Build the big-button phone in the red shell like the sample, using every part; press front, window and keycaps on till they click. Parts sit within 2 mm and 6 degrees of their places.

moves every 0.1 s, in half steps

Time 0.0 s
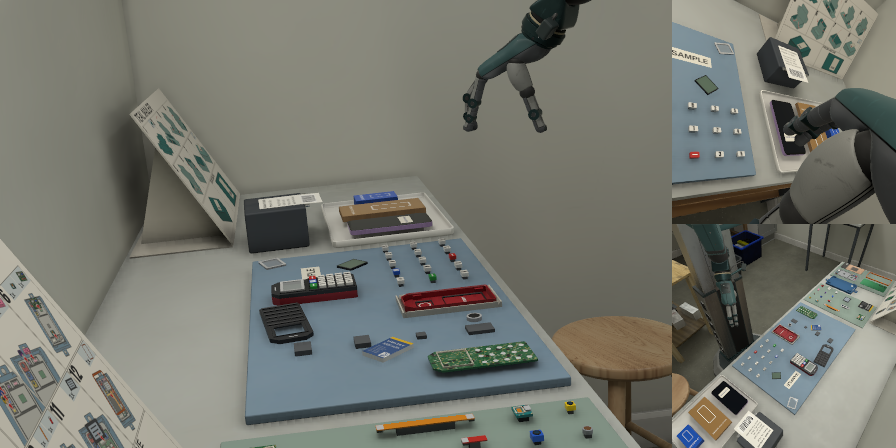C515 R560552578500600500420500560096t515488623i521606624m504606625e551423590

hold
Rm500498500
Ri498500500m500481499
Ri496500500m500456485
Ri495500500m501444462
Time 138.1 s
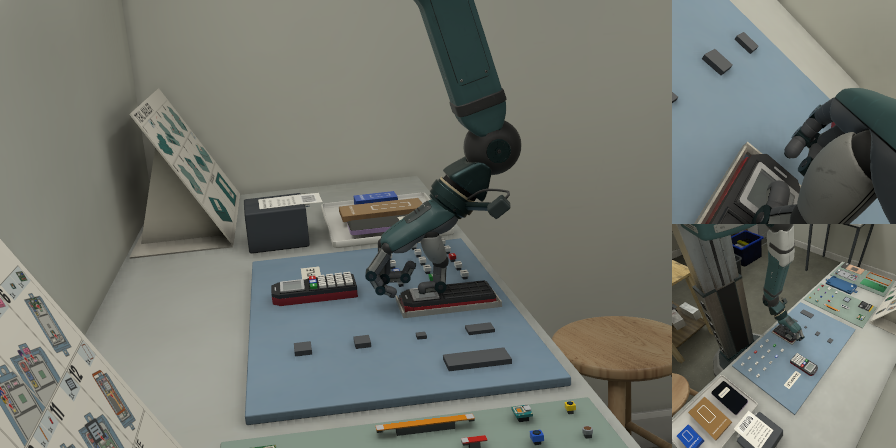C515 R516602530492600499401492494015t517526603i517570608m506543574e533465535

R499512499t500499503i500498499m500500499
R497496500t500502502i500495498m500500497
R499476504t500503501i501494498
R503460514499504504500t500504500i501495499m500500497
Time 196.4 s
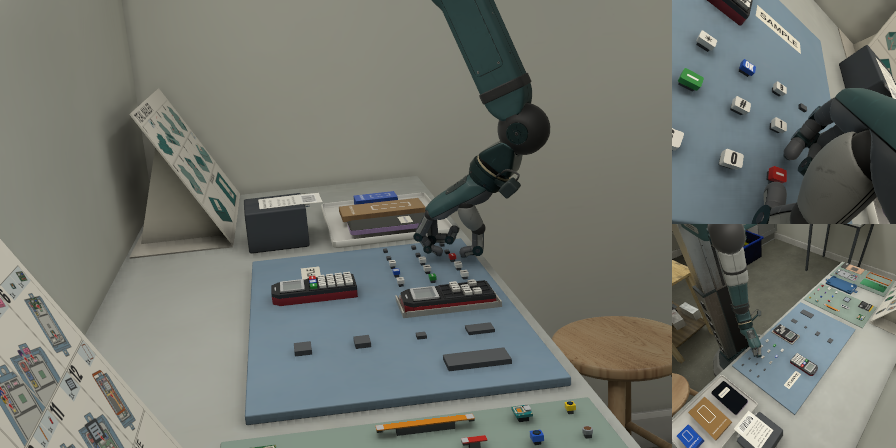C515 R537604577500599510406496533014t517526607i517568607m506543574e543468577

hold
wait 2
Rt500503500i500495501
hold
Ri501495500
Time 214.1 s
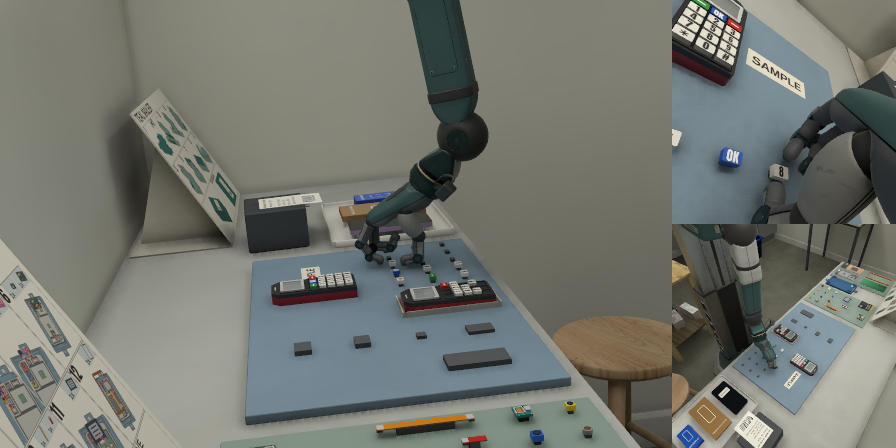C515 R513604575497600503406496533014t518526607i518567608m507543574e539465570

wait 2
R497498500
hold
R497500500
hold
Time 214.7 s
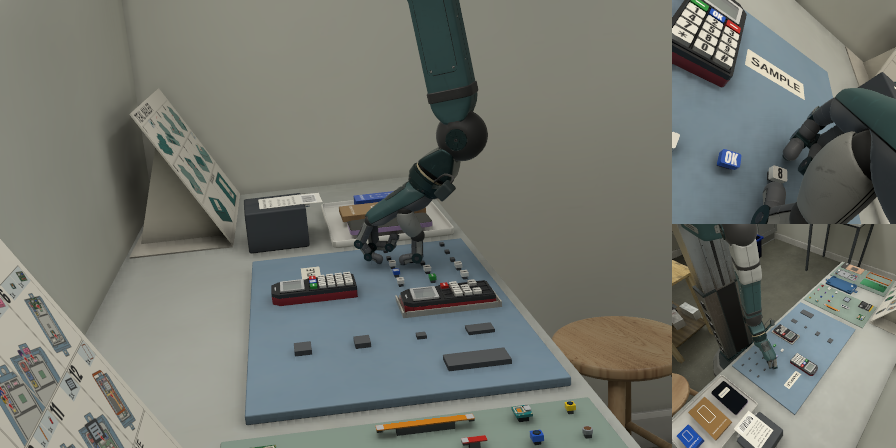C515 R513604576497600503406496533014t518526607i518567608m507543574e539465570

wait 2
Rt500503500i500495500
hold
Rt500503500i500495500
Rt500503500i501495500
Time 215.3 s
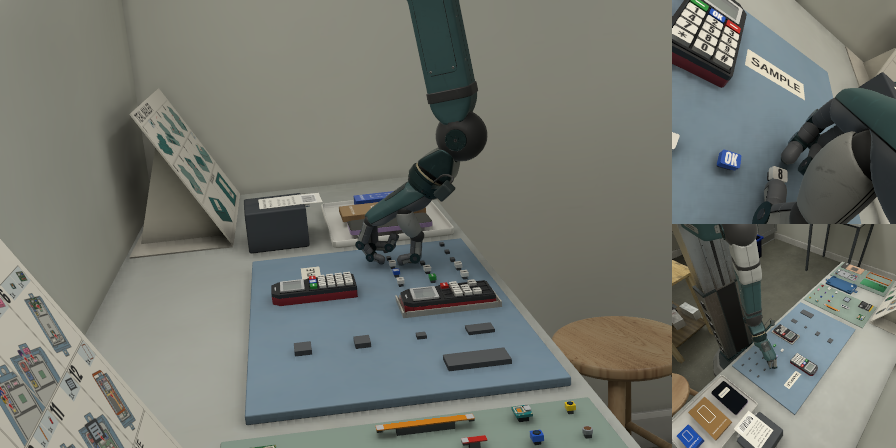C515 R513604576497600503406496533009t518529607i518562608m507543574e539465570

Rt500503500i501495500
Rt500503500i501495500
Rt500503500i500495500
Rt500504500i500495500
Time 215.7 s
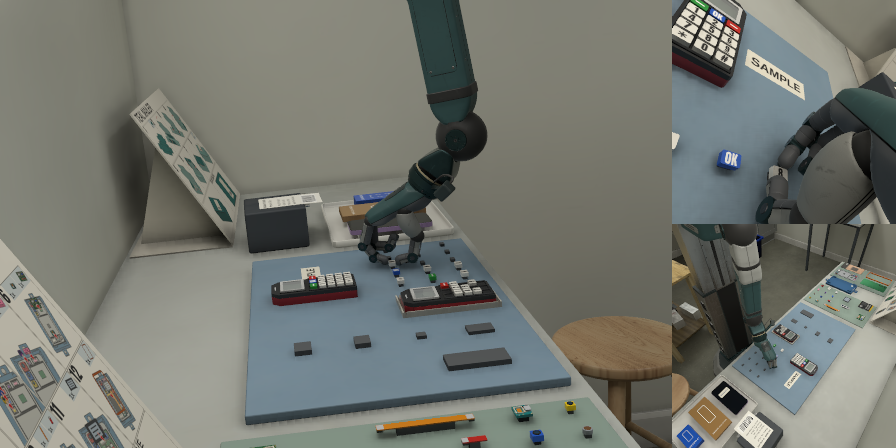C515 R513604576497600503406496533003t518532607i519556608m507543574e539465570

Ri500495500
Rt500500499i500499499
Rt501502497i501497497m500500499
Rt500504497i501495496m500500497
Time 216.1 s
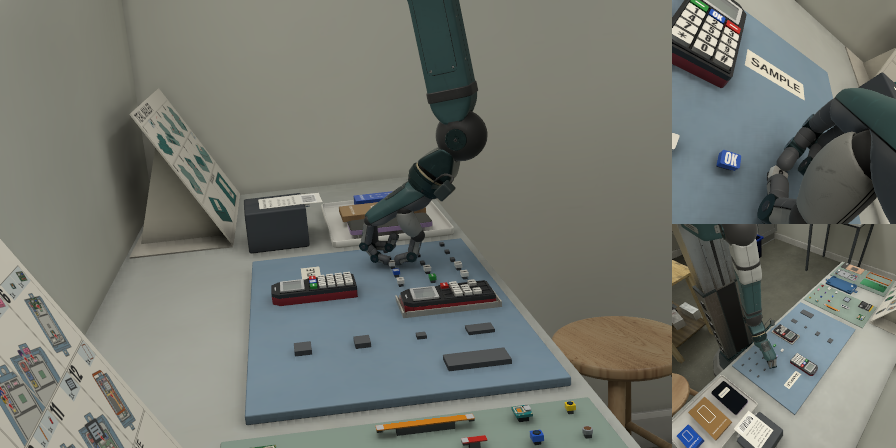C515 R513604576497600503406496533001t518533606i519555608m507543574e539465570

R500494500t500505497
R501482499t500504498m500500497
R508468488500498500500m500500497
R520458469499496499500m500500497
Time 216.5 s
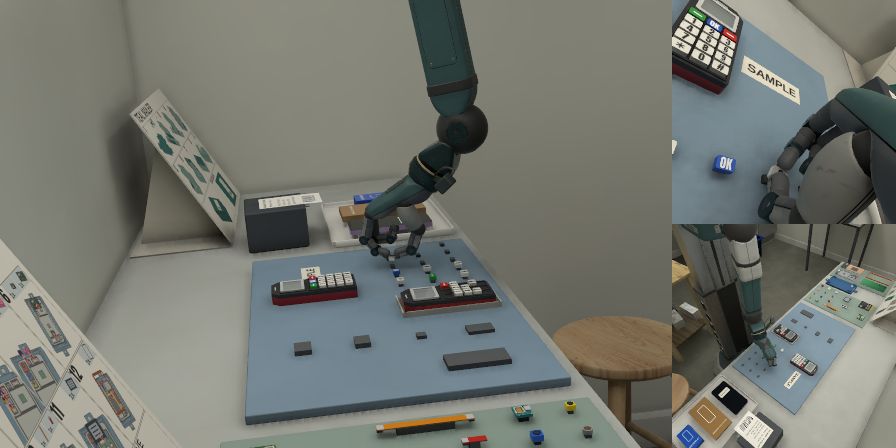C515 R514600575497600503405496532000t518534606i519555608m507544570e538461569

R531462448499492499500m500500497
R542478427497486500500
R550492416497484500500m500500497
R552498410497482497500
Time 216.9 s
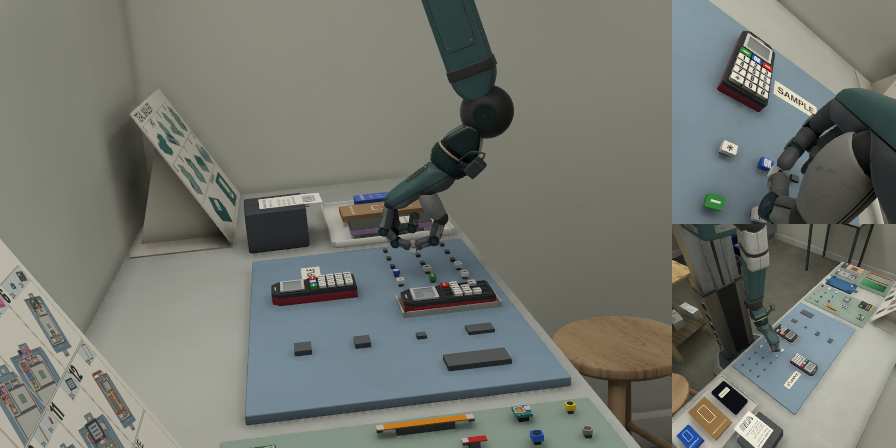C515 R522595560497600501403497523000t518534606i519555608m507544567e535457561

R554500408497478497500m500500497
R554502405497476497500
R551506411497476497500
R546510420497478497500m500501498
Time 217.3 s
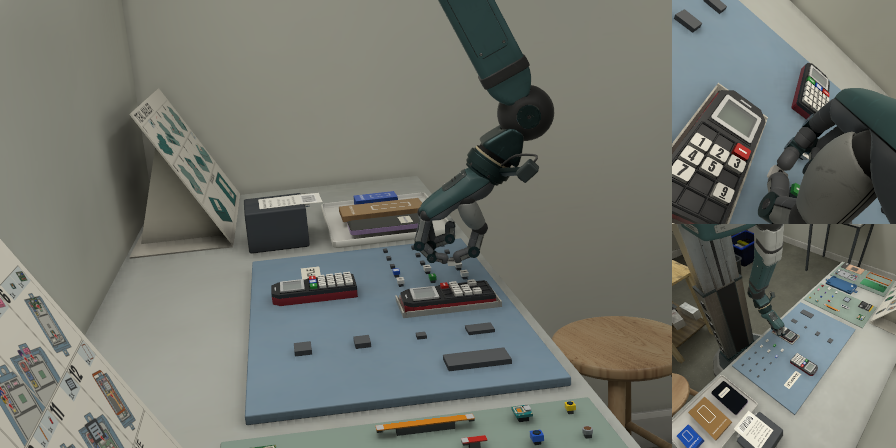C515 R534595541499600499400499506000t518534606i519555608m507544564e533460545

R534514439496482499500
R518522465497490500500
R506520484
hold
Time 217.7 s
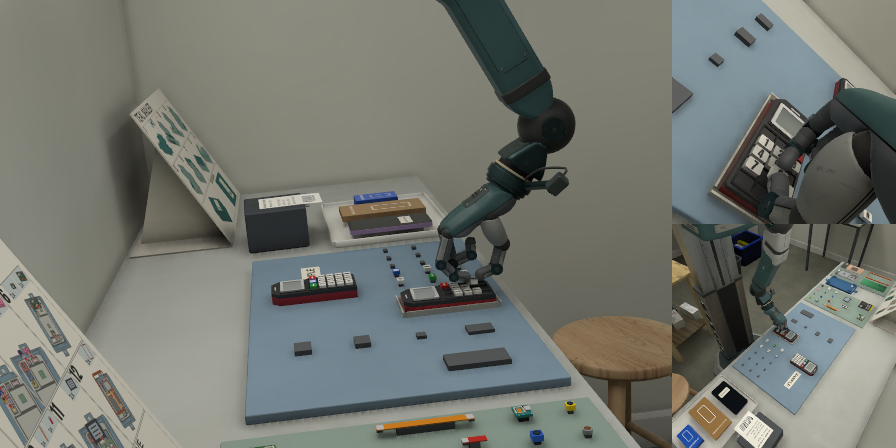C515 R538599532499600498400499498001t518534606i519555608m507545562e533465536

hold
hold
R503504500
R503508500
hold
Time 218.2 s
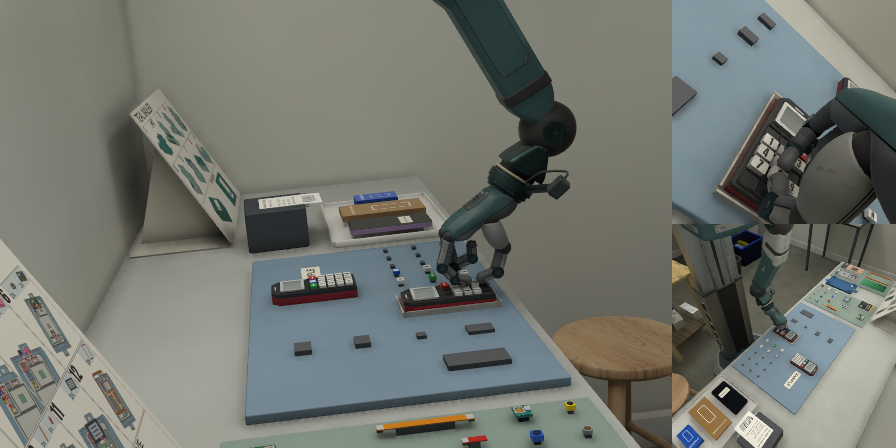C515 R539600532499600498400499498001t518534606i519555608m507545562e534466536

hold
hold
Rt500502499i501497499
Rt499500500i500499500
Rt500498500i500502500
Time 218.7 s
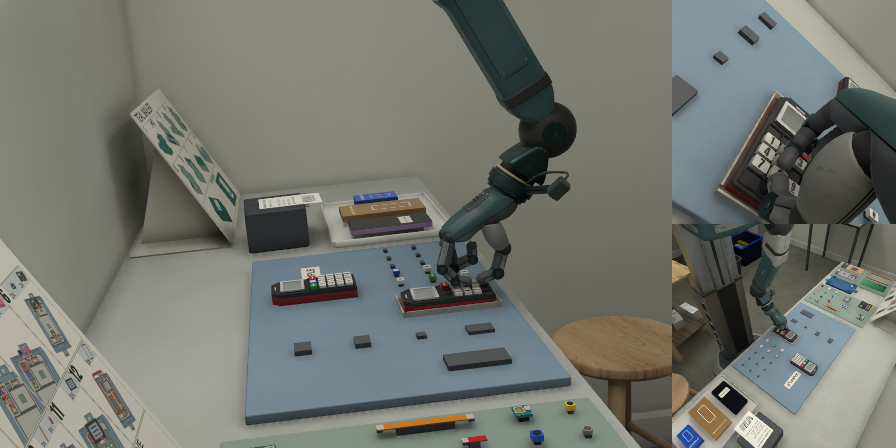C515 R539600532499600498400499498001t518534606i519555608m507545562e534466536

Rt500495501i499505500
Rt500492500i499511500m500499503
Rt500496500m500499507
Rm500498507
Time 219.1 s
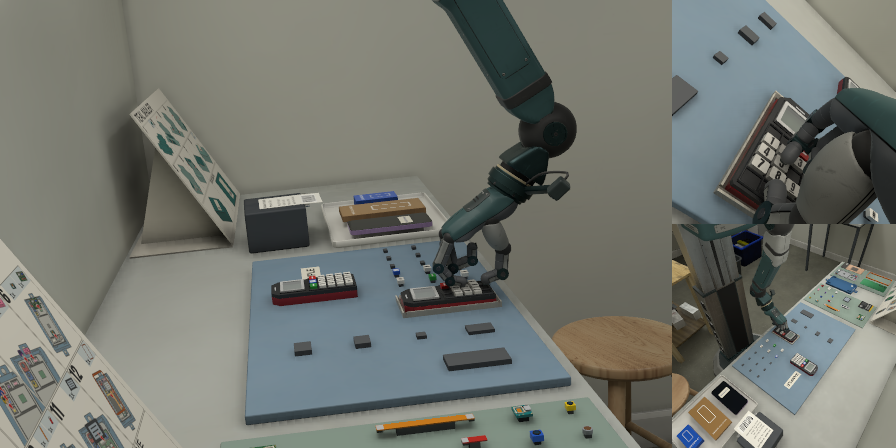C515 R539600532499600498400499498010t518528607i518562608m507544564e534466536

Rm499499507
Rm499500505
R500498500m500501504
R500496500
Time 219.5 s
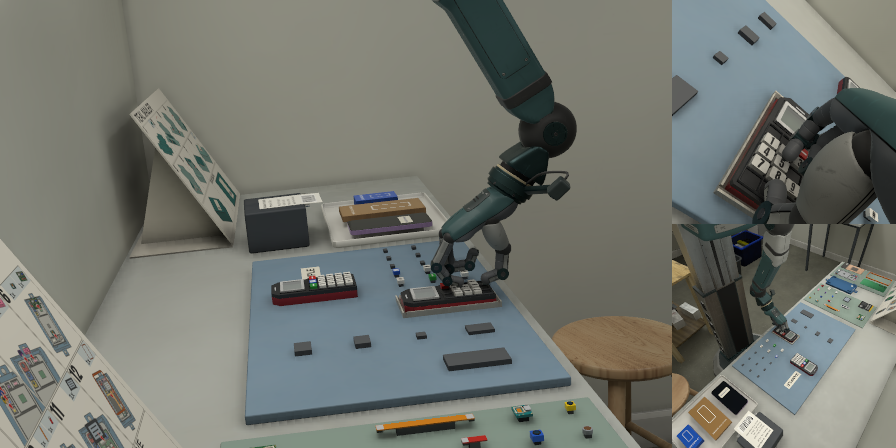C515 R539600532499600498400499498011t518528607i518566608m506543572e534466536

R500494500
R499494499m500500501
R496492499500498503500
R490494499502496507500
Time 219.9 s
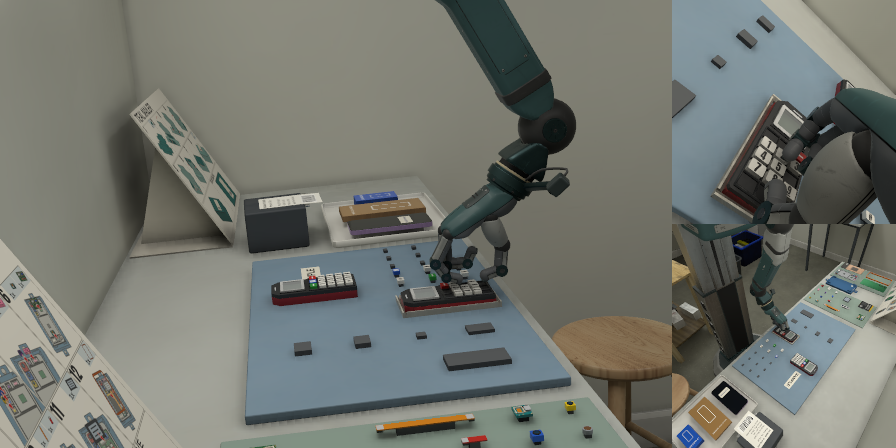C515 R538599531499600498400499498011t518528607i518566608m507543574e533465535

R484496497502496513500
R483500495501496514500
R487506496502496513500
R493512499
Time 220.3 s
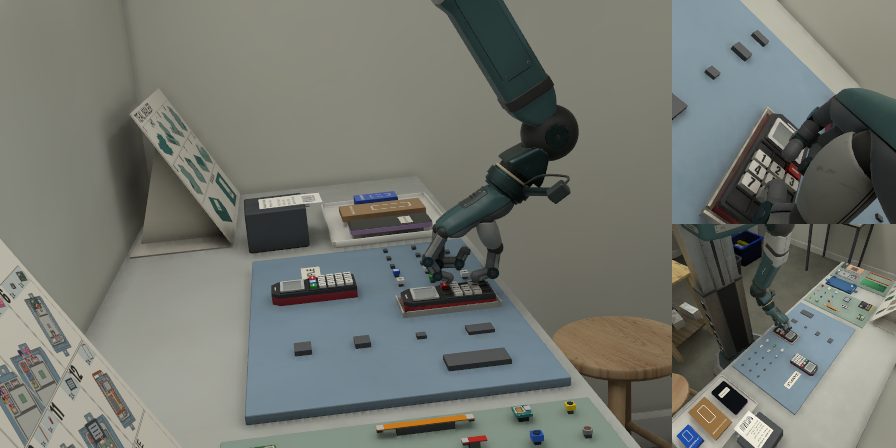C515 R535599531490599499401489494011t518528607i518566608m507543574e534468535

R497520500
R500526500
R499530499
R497530500
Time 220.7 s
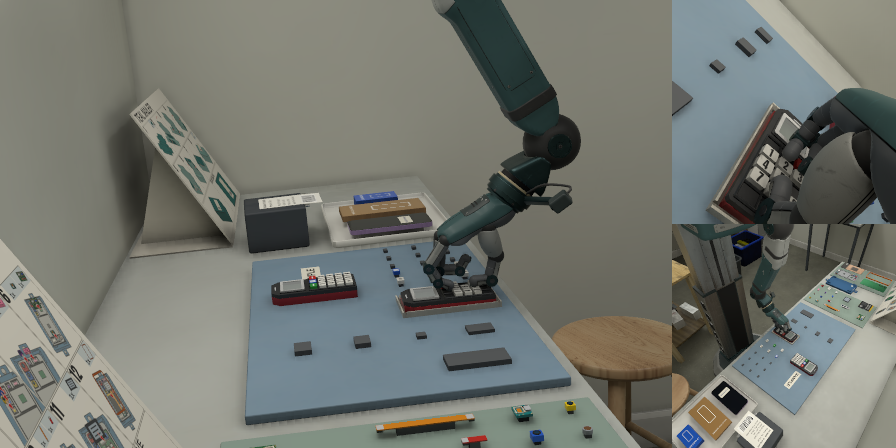C515 R535601531489599499401489494009t517531602i518566608m507543574e535471535

R494528500t500496505
Rt500496507
R494526500500500503500t500495507i500498500
Rt500494508
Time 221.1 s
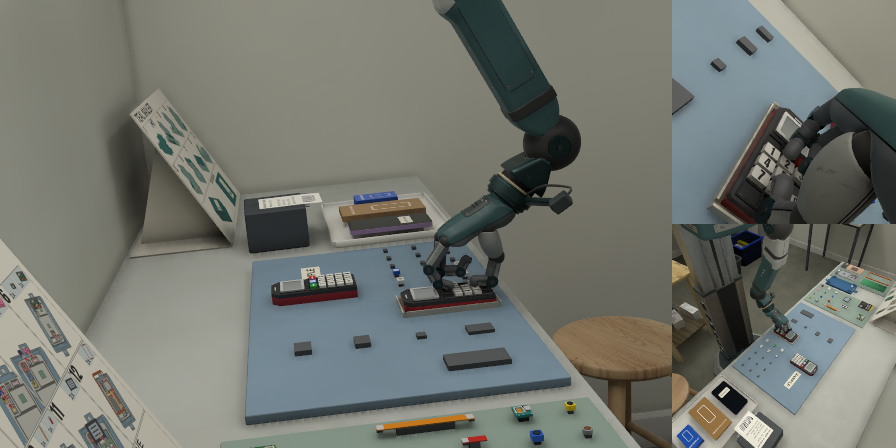C515 R535601531489599499401489494009t517531601i518567608m507543574e535471535

Rt500493509
Ri499497500
R494520500t499490511i499499500
R496506499t499489512i499500500
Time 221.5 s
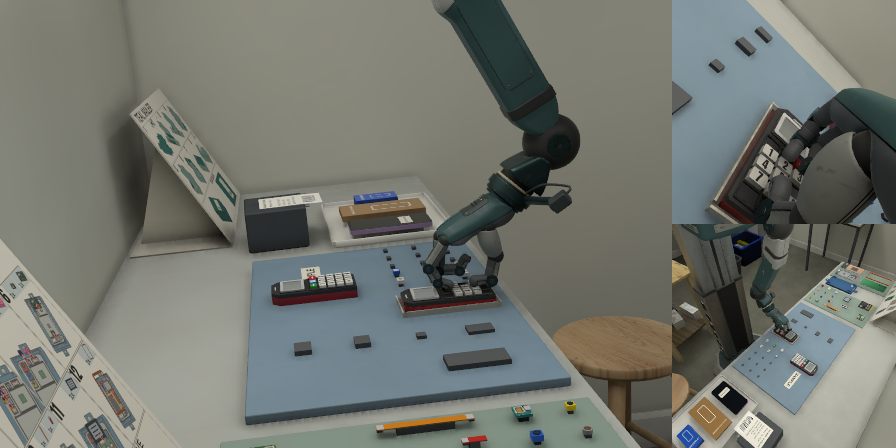C515 R535601531489599499401489494009t518530604i517566608m507543574e535470535

R496490502t499488511
R499472507500502503500t499488508
R506468529500510500500t498490504i500501499
R507476561501520499500t500501498i500501500
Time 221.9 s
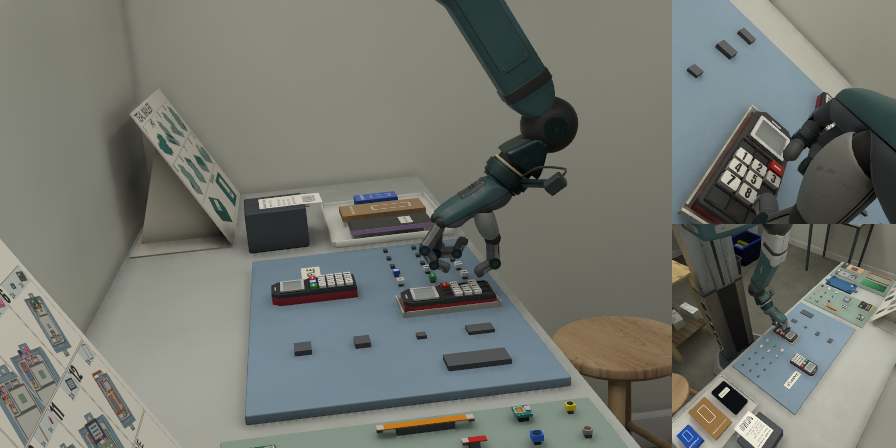C515 R534596534489599500401489497021t517519613i517566608m507543574e533465538

R508490586501528496500t500507494
R506498603501534493500
R508504604501534493500t500505496
R509512597503530494500
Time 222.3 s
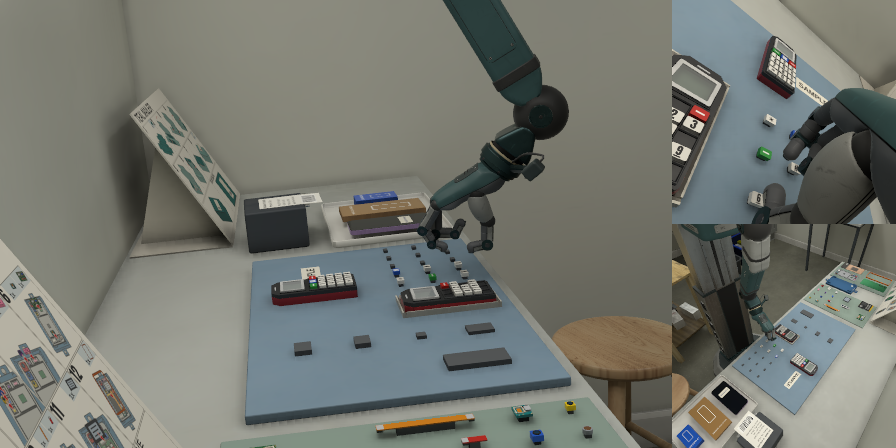C515 R537595557494600503403494523015t517526607i517567608m507543574e535463558

R507524579501524496500
R505536554501516496500
R503538530
R502532513501502499500
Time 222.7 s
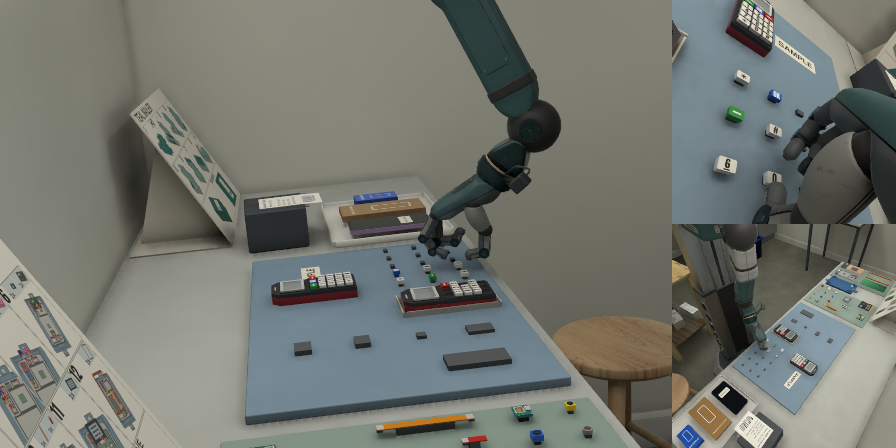C515 R538602566497600504405496532014t517526607i517567608m507543574e539467569

R502522504500502500500
hold
R500502500
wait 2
Rt501503500i501495500
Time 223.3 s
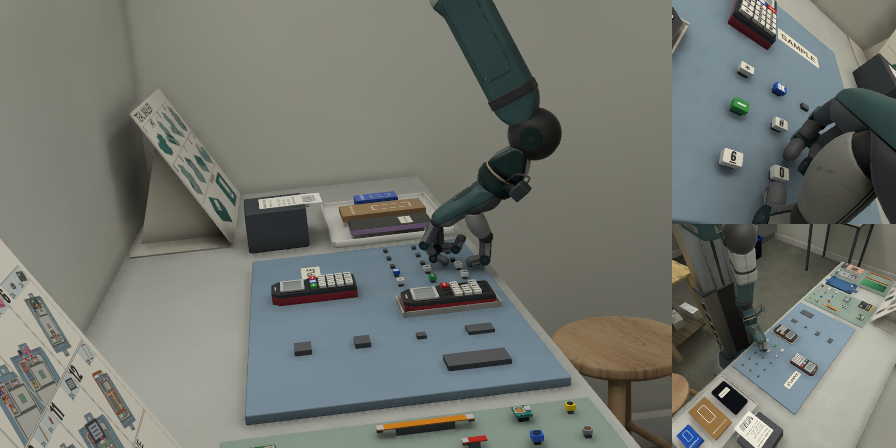C515 R538604567497600503406496533014t517526607i517567608m507543574e540470570

hold
Rt500503500i500495500
Rt500503500i500495500
Ri501495500
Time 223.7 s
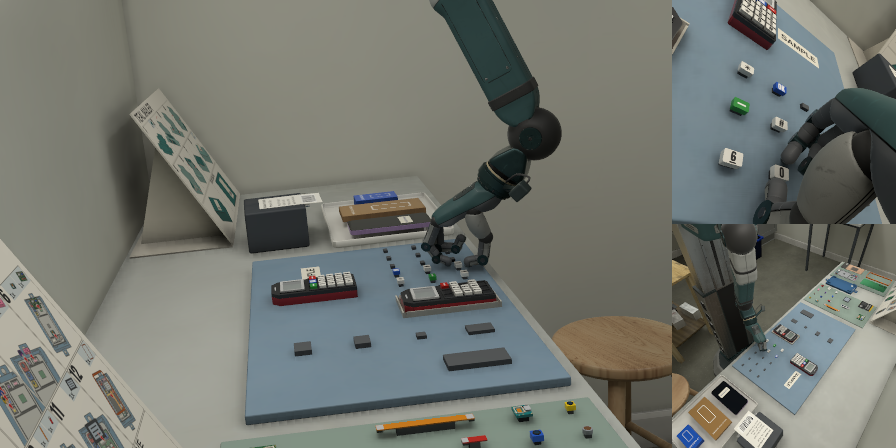C515 R538604567497600503406496533008t518530607i518562608m507543574e540470570

Rt500503500i501495500
Rt500503500i501495500
Rt500503500i500495500
Rt500504500i500495500
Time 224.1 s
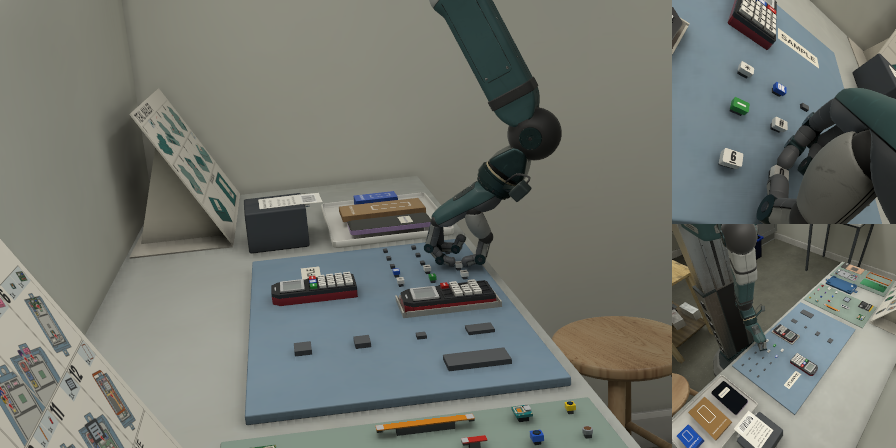C515 R538604567497600503406496533001t518533607i519556608m507543574e540470570

Rt500500499i500499499
Rt501502498i501497497m500500498
Rt500504497i501495496m500500497
R500494500m500500497
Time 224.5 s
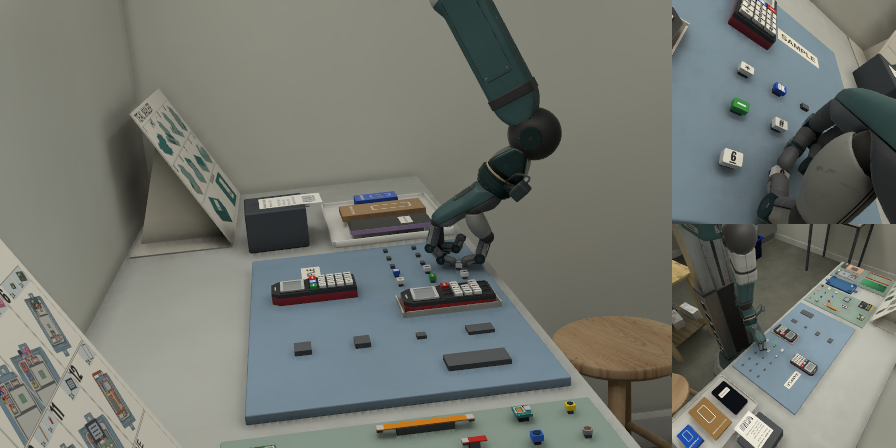C515 R538604567497600503406496533001t518534606i519555608m507543573e540470570

R500484500t500506497i501494497m500500497
R501472490500498500500m500500497
R504460471499492499500m500500497
R506460449499486499500m500500497
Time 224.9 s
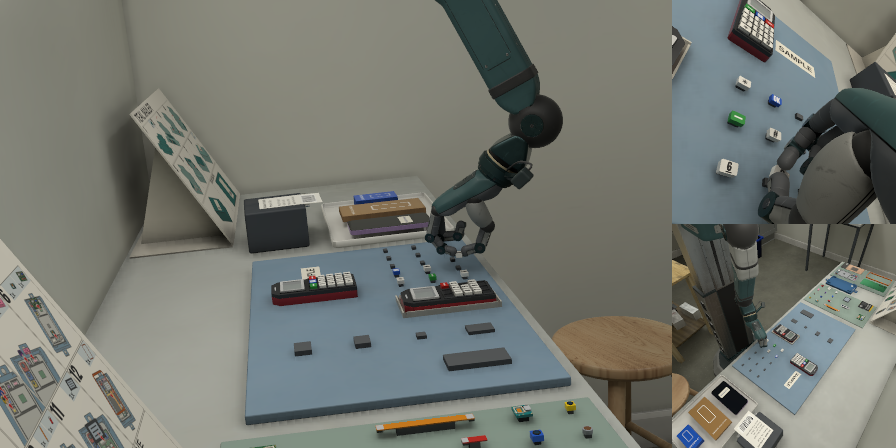C515 R538600565497600503405496532000t518534606i519555608m507544570e538465568

R509474425497480500500
R511490410496474499500t500505498m500500497
R510498403497470497500
R511504407497472497500m500500497
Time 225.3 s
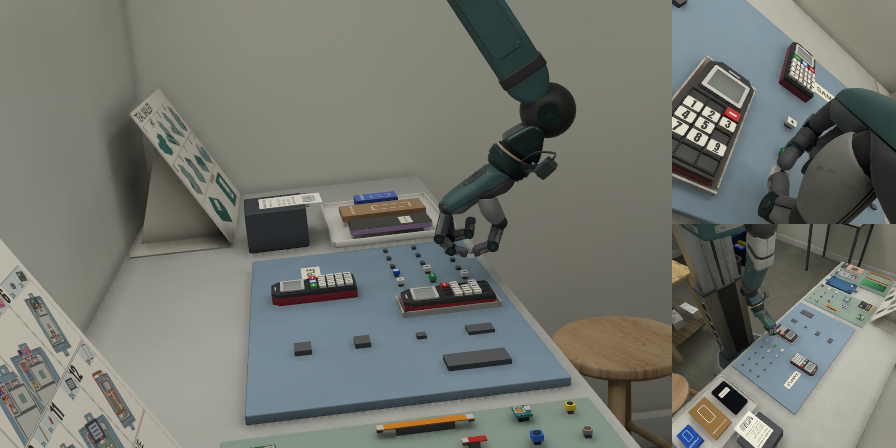C515 R540595546498600500401498512000t518534606i519555608m507544566e534463550

R512510416496474499500
R507516436497480497500
R503520464497490497500m500501498
R501518484
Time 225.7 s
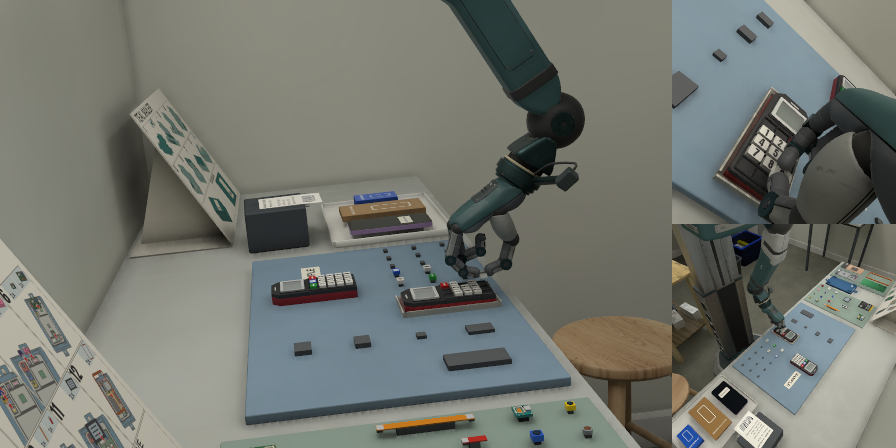C515 R542598533500600498400500498000t518534606i519555608m507544564e533465536

hold
hold
hold
R501504499
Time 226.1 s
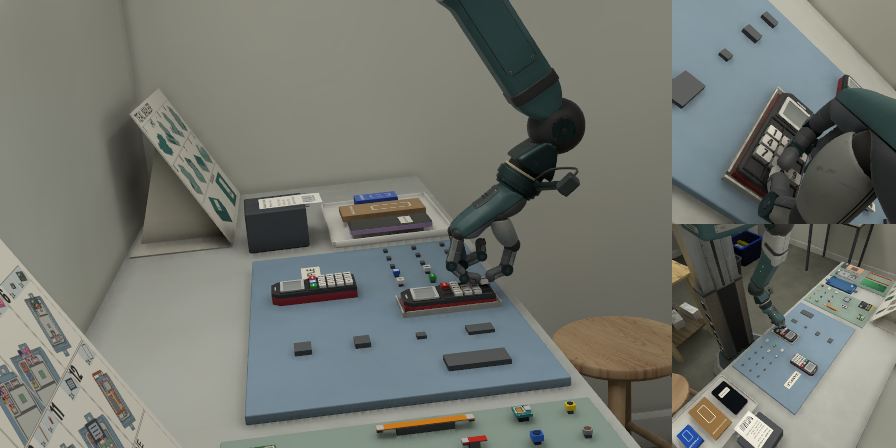C515 R542599532500600498400500498001t518534606i519555608m507545563e534467536

R501508499
R501506499
hold
hold
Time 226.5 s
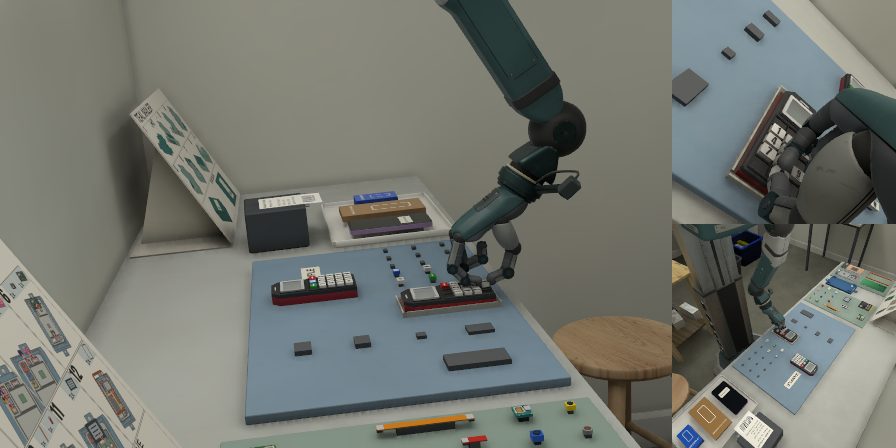C515 R542600532500600497400500498001t518534606i519555608m507545563e534468535

Rt500504498i501495497
R500500500t500501499i500498499
R500498500t500499500i500501500
Rt500496500i500503500
R500496500t500494500i499506500
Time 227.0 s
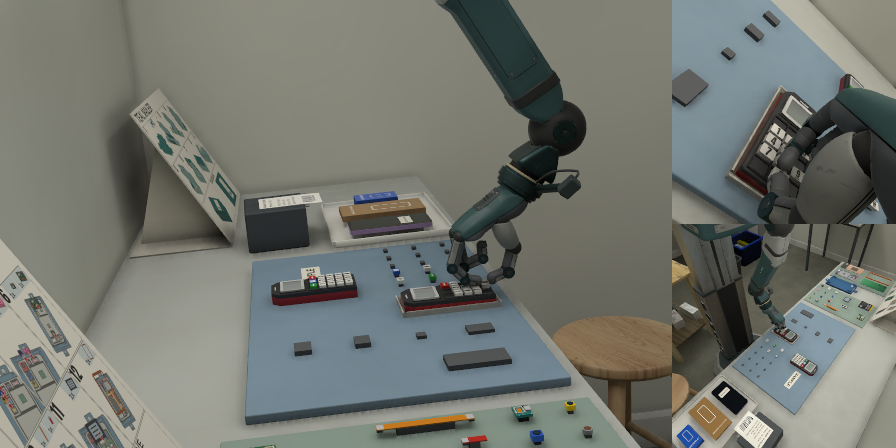C515 R542600532500600497400500498001t518534606i519555608m507545563e534467535

R499492499t500494501i499510500m500499505
R496490499500498503500t500497500m500498507
R494492500500498506500m500499509
R490496499501496511500
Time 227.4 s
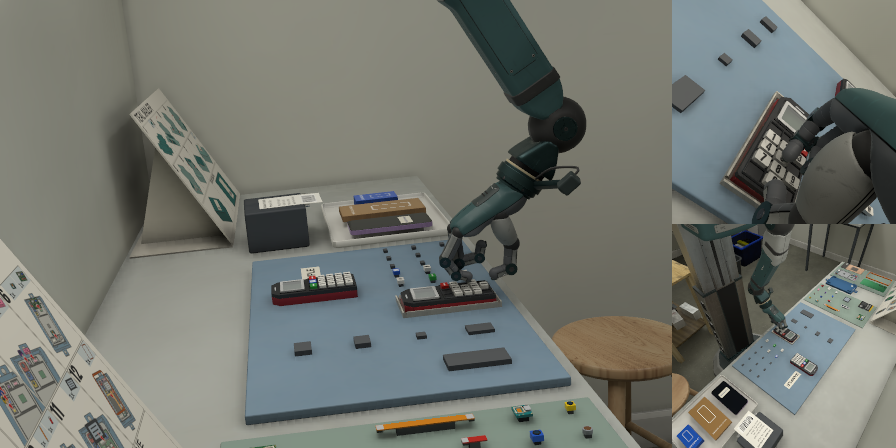C515 R541598531498600498400498497011t518528607i518565608m507543568e534466535

R484498497502496515500m499501505
R483502498502496515500
R487506499502496513500t499500500
R493516499m500500501
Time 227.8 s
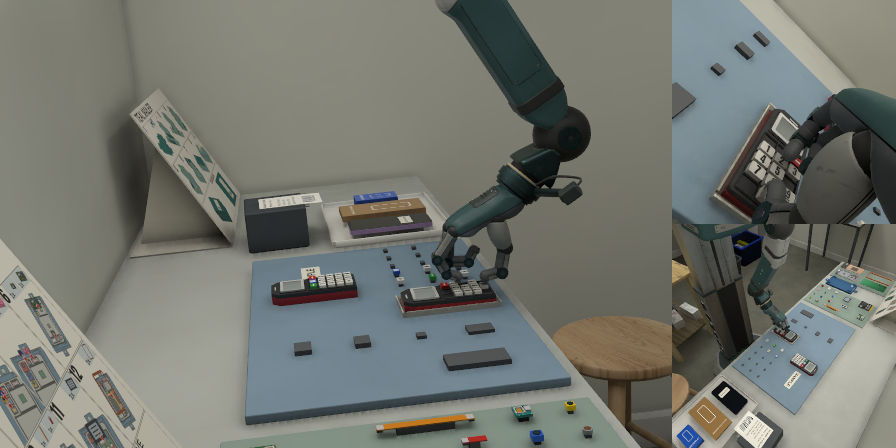C515 R538598531488599499401488494012t518528606i518566608m506544574e535470535

R499524499
R501528499
R499532499
R494530500t501497505
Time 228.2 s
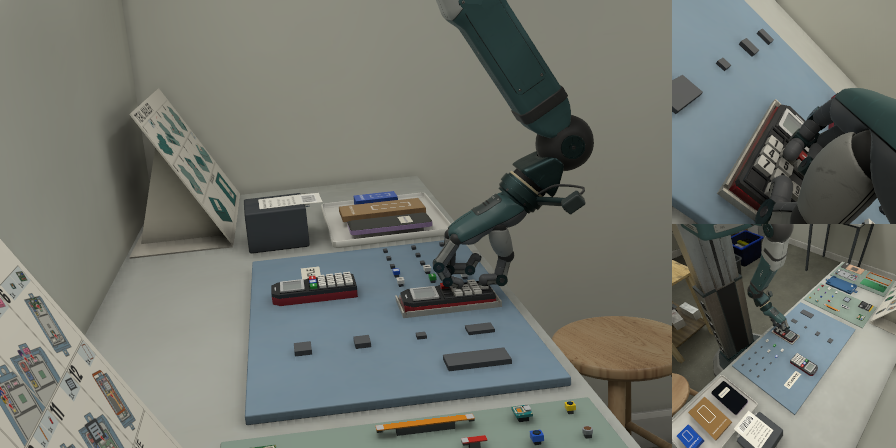C515 R538601531487599499401487493009t517531602i518566607m506543574e535473535

R494528500
Rt501496507
Rt501495508i499498501
Rt501494509
Rt501493509
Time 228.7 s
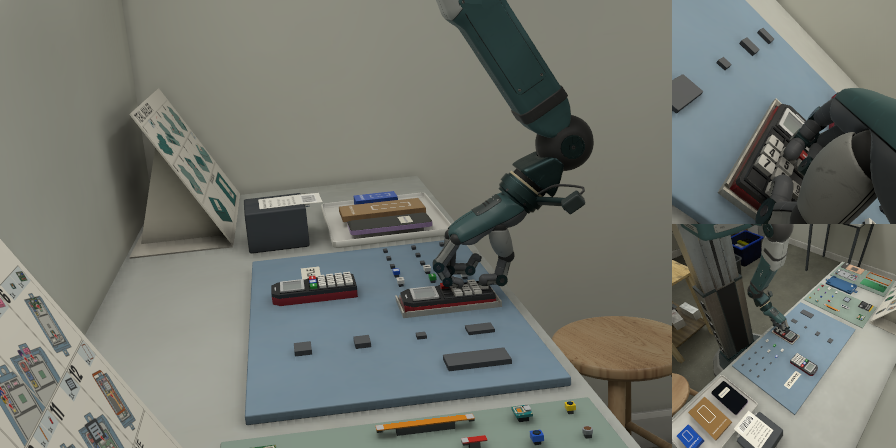C515 R538601531487599499401487493009t517531602i517566607m506543574e535473535

R494526500t501493508i499499502
R494514500t502492508
R494500500t502491509i500500501
R495482506499502501500t502490509
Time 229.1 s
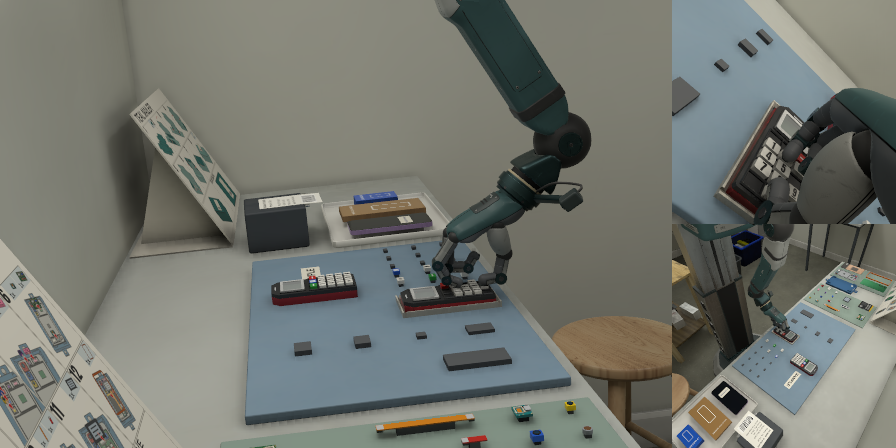C515 R537600531487599499401487493011t517528606i517566609m506543574e535471535

R495466517500506500500t501491507i500501499
R485468543501514499500t500497502
R475484572501522496500t499504496
R468496592503528494500t499506495
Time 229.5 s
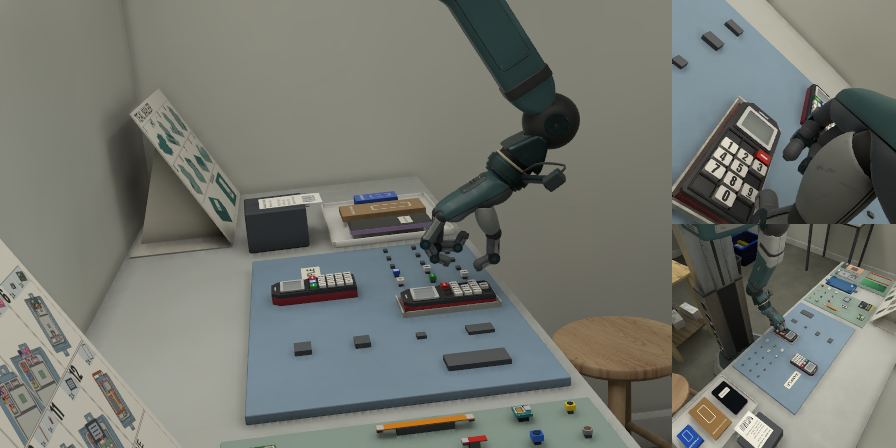C515 R535595538489599501401489501019t519521612i517567608m506543574e533464544

R464500602502528491500t499505495
R466506599502526491500
R469514588503522494500
R480528563501514496500
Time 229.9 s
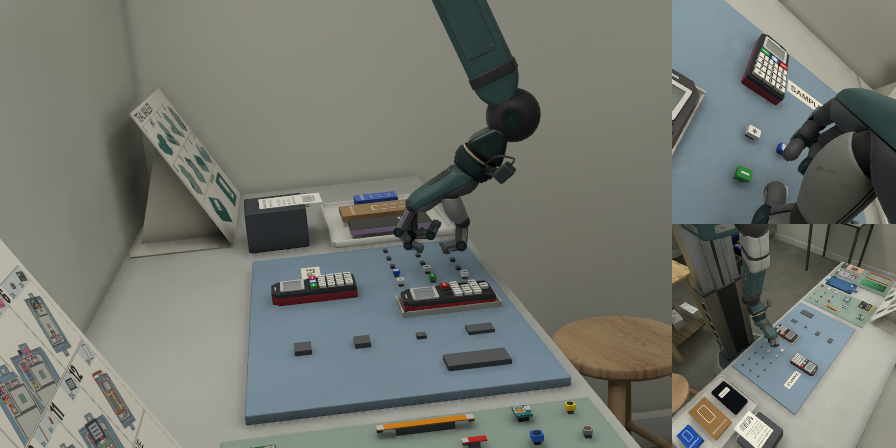C515 R527596560495600504403495522013t517527607i517567608m506543574e535460562

R489538539501508496500
R495538520501504499500
R499528507
R501516501
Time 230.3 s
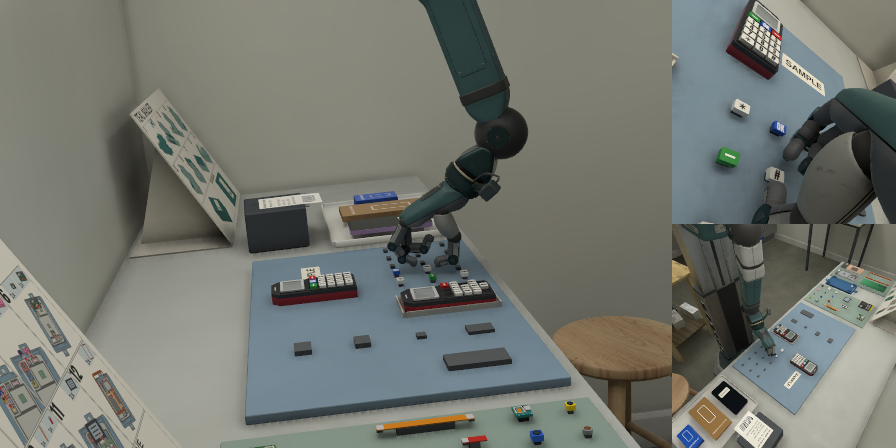C515 R526604566497600504404496526013t517527606i517567608m506543574e537466566

R500506500500500500500
hold
hold
Rt500503500i501495500
